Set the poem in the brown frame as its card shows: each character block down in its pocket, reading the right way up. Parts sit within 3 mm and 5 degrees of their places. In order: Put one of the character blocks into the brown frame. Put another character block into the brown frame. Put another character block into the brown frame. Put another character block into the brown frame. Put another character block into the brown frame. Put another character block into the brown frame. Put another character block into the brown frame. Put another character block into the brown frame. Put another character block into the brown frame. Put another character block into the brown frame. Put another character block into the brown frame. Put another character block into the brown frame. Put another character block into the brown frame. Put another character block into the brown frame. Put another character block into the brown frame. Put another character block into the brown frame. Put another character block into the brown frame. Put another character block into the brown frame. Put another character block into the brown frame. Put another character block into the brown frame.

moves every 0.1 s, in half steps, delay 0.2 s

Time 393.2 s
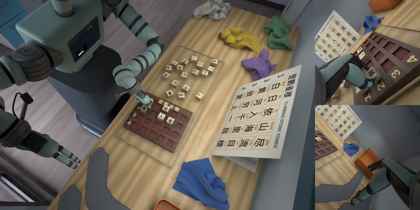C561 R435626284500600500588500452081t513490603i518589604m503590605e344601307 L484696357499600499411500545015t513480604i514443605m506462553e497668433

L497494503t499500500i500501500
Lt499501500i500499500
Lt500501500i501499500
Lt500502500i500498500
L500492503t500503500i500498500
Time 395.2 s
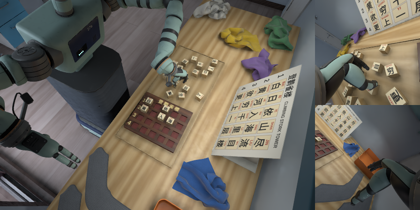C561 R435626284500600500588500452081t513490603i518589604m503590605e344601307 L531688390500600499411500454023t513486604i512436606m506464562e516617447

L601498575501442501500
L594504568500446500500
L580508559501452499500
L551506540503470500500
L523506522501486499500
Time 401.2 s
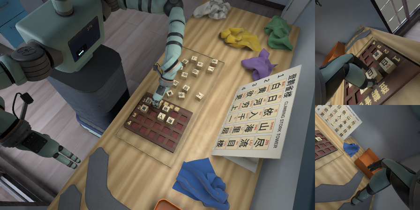C561 R435626284500600500588500452081t513490603i518589604m503590605e344601307 L500692361500600500547500588015t513481604i512444605m506463554e517627450

L500502500
L500504503
L500506503
L499508501
L497510503
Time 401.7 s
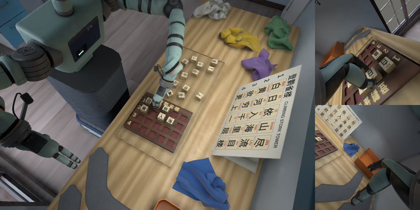C561 R435626284500600500588500452081t513490603i518589604m503590605e344601307 L500693361499600501548499588015t513481604i512444605m506463554e517629449

L498510504
hold
hold
Lt500487497i502512497m500500499
L500496503t500496499i501504499m500500499
Lt500501500i500499500m500500501
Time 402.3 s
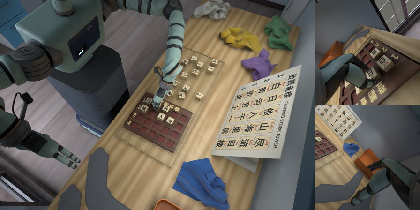C561 R435626284500600500588500452081t513490603i518589604m503590605e344601307 L500696361499600501548499588015t513481604i512444605m506463554e517630449

Lt500501500i500499500m500500501
L500494503t500502500i500499500
L500492503t500502500i500498500
L499486501t500505500i500494500m500500501
L498478504t500503500i500495500m500501504
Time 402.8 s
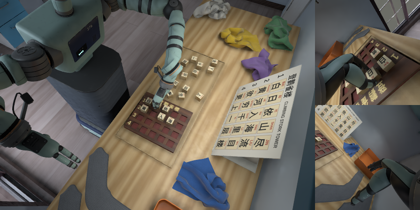C561 R435626284500600500588500452081t513490603i518589604m503590605e344601307 L500695361499600501548499588019t513483604i512441605m506463554e517630449

L500468508t500501500m500500505
L502462517500498500500m500500505
L509472541500494500500m500500505
L515488568500488500500
L523496594500484500500e507478589
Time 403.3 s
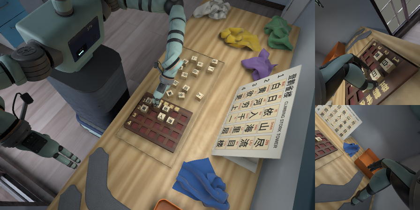C561 R435626284500600500588500452081t513490603i518589604m503590605e344601307 L501688363499600501547499588023t513486604i512436605m506463559e518626452

L527496612500482500500e500476608
L528496620500482500500e491482616
L528498620500482500500e481484614
L528500617500482500500e472486610
L527500615500482500500e462484602
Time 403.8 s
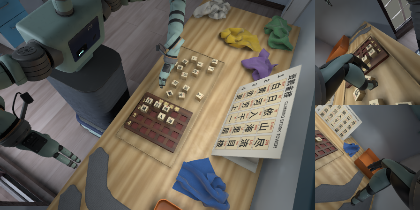C561 R435626284500600500588500452081t513490603i518589604m503590605e344601307 L508688391500600500532500595023t513486604i512436605m506463562e518620478

L525504608501482501500
L522506593501484501500
L515508563
L508506534501496499500
hold
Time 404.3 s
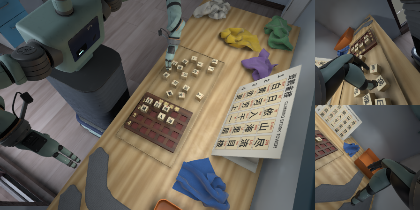C561 R435626285500600500588500452081t513490603i518589604m503590605e344601307 L515689419500600499517501599023t513486604i512436605m506463562e508616506

L500498503
hold
hold
L499506501
L499516501
L499524501
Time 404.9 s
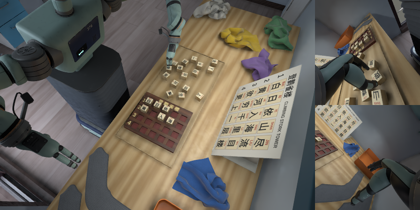C561 R435626284500600500588500452081t513490603i518589604m503590605e344601307 L516690421500600500516500599023t513486604i512436605m506463562e506615509

L499528501
L499522501
L499514501
hold
hold
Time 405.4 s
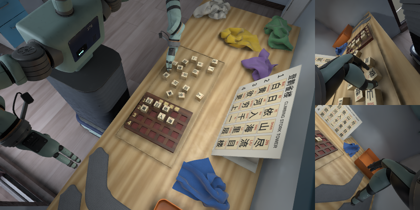C561 R435626284500600500588500452081t513490603i518589604m503590605e344601307 L516696421500600500516500599023t513486604i512436605m506463562e507619507

hold
hold
L497498500
hold
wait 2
Lt500495500i501506500
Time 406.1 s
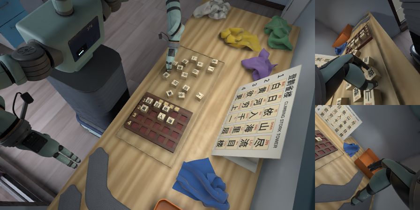C561 R435626284500600500588500452081t513490603i518589604m503590605e344601307 L515697421500600500516500599023t513486604i512436605m506463562e507619507

L500500500
Lt500495500i500506500
L499498501t500496500i500505500
L499494501t500498499i500503499
L499492501t500492498i501509497m500500499
L497486500t501486497i502514496m500500497
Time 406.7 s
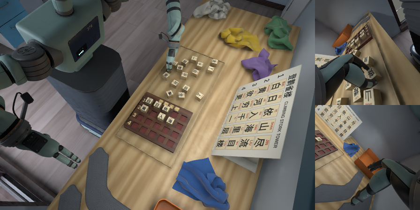C561 R435626284500600500588500452081t513490603i518589604m503590605e344601307 L516698421500600500516500599016t513481605i513442606m506463562e508620507

L497476500t501484496i502515496
L495458494500496500500t501484496m500500497
L488444481500490500500t501484496i502515496m500500497
L474456453501476501500
L460476425501464501500m500500497
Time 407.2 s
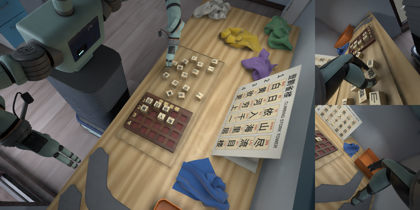C561 R435626284500600500588500452081t513490603i518589604m503590605e344601307 L515691420501600500513500599014t513480604i513443605m506463559e507617508

L450488404500456500500
L445494392499450499500e548528391
L444494388496446498500m500500498
L442494387496444498500
L441494385499444499500
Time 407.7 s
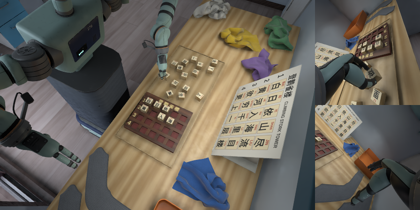C561 R435626284500600500588500452081t513490603i518589604m503590605e344601307 L503686396500600501475498597014t513480604i513443605m506463555e515618490

L438496385499444499500m500499499
L439498387499444499500e465502321
L441498388499446499500e442492329
L443500399499450499500
L450504412499456499500
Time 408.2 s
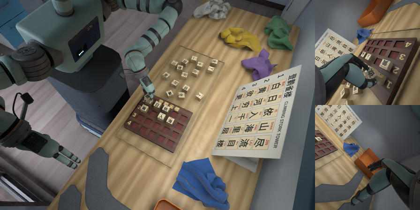C561 R435626284500600500588500452081t513490603i518589604m503590605e344601307 L488686364499600500429499571015t513480604i513443605m506462553e516623444

L466514441499470499500
L481526471500484500500
L493524490
L497514500
hold
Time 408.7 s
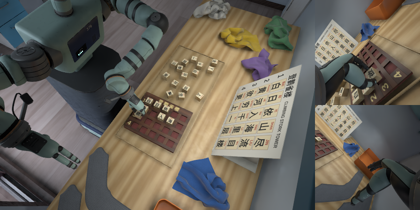C561 R435626284500600500588500452081t513490603i518589604m503590605e344601307 L478690346500600501412500547015t513480604i513443605m506462553e500624416

L498500504
hold
hold
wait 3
L500496503
hold
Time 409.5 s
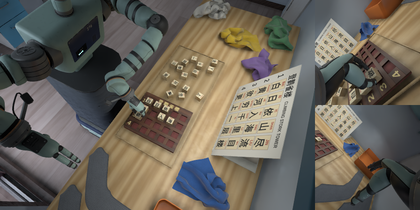C561 R435626284500600500588500452081t513490603i518589604m503590605e344601307 L478692347500600500412500548015t513480604i513443605m506462553e499626416

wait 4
L500500503499496499500
L500504503
L500508503
L500510503500498500500t503484496
L499510501
L499510501
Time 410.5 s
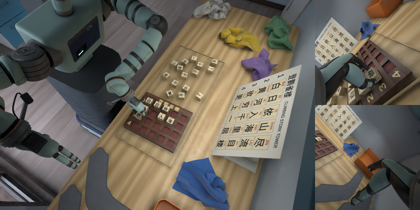C561 R435626284500600500588500452081t513490603i518589604m503590605e344601307 L478693347501600500411501546015t513480604i513443605m506462553e499627415

L500506503
hold
hold
L500496503t501488497i501512497
Lt500496499i500504499
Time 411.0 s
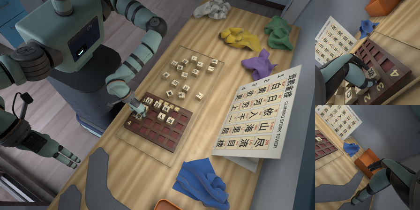C561 R435626284500600500588500452081t513490603i518589604m503590605e344601307 L478696347500600500411500545015t514480604i513443605m506462553e499628415

L499496501t500501500i500499500
Lt500501500
L498494504t500502500i500498500
L498492504t500502500i500498500
L500486503t500504500i500496500
L500478503t500502500i500497500
L505466509i500497500m500501503
L512460519500502500500m500501506
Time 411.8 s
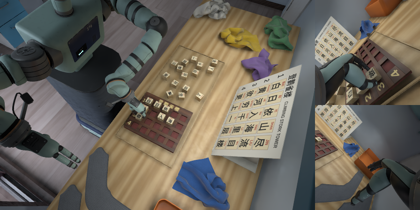C561 R435626284500600500588500452081t513490603i518589604m503590605e344601307 L478695347501600500411500545020t513484604i513439605m506462553e499627415

L534472542500504500500m500501506
L556488565500506500500m499500505
L571496581500508500500m499500504
L578496588500508500500
L581496591501508501500
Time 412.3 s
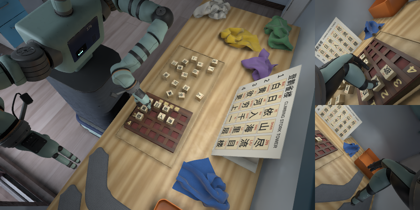C561 R435626284500600500588500452081t513490603i518589604m503590605e344601307 L486688355501600500412501548022t513485604i513436605m506464559e507622425

L580498593501508501500
L580498593501508499500
L578500591501508499500
L574504584501508501500
L563506572501506501500
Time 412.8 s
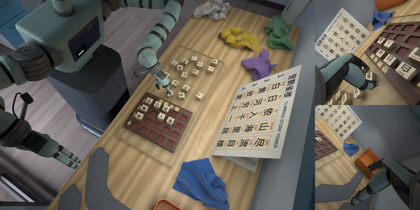C561 R435626284500600500588500452081t513490603i518589604m503590605e344601307 L508688380500600499416501555022t513485604i513436605m505464562e519622458

L541504549500504500500
L521504525
L507502510
hold
hold
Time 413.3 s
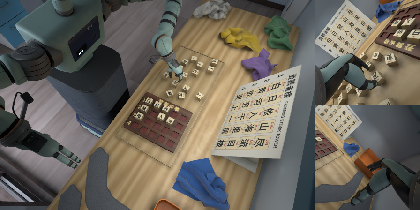C561 R435626284500600500588500452081t513490603i518589604m503590605e344601307 L523690396500600500420500559022t513485604i513436605m505464562e518622480

hold
L501506501
L501516501e502506490
L500524500
L499526501
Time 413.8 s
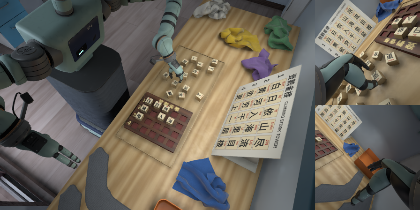C561 R435626284500600500588500452081t513490603i518589604m503590605e344601307 L523691396500600500419500559022t513485604i513436605m505464562e518623480

L499522501
L499514501
hold
L498500504
hold
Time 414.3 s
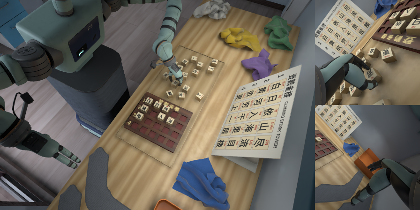C561 R435626284500600500588500452081t513490603i518589604m503590605e344601307 L523697396500600500419500559022t513485604i513436605m505464562e518626478

L499498501
Lt500497500i500503500
Lt500495500i500505500
L499498501i500505500
Lt500496500i500505500
Li500505500
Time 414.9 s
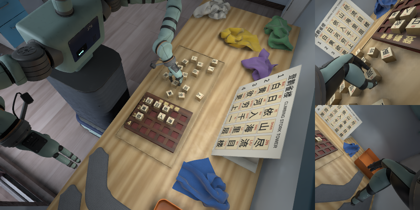C561 R435626284500600500588500452081t513490603i518589604m503590605e344601307 L523698396500600500419500559018t513482604i513439605m505464562e518627478

L500496503i500504499
L500494503t500492498i501510497m500500498
L497486500t501485496i502515495m500500497
L494474497500504500500t501484496i502515496
L485456481500520500500t501483496i502515496m501500497
L474444461500538500500
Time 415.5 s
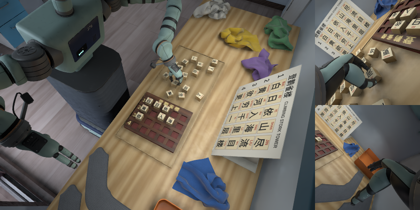C561 R435626284500600500588500452081t513490603i518589604m503590605e344601307 L523696395500600500419500559015t513481604i513443605m505464560e518626478

L461456441500556500500m500500497
L448474425500570500500
L444488418500578500500
L444494415499580501500m500500498
L443496416499580501500
